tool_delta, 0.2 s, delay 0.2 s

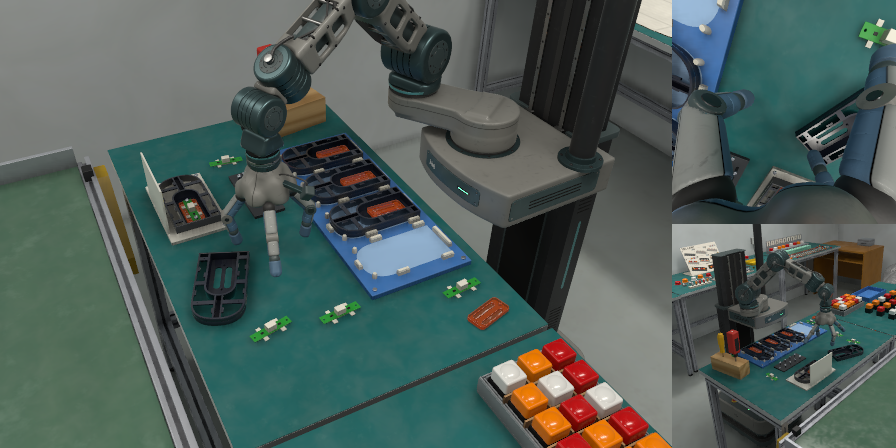R -132 805 987, 1 100 0, -99 1 -16, 108, tips 0 -64 157, 124 0 138, 0 63 157, -124 0 138. Base. Camera 1675, -1 62 78, 100 1 0

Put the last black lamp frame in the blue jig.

R511529514499501505501t500499500i500500500m500501500r500500500 B500500500
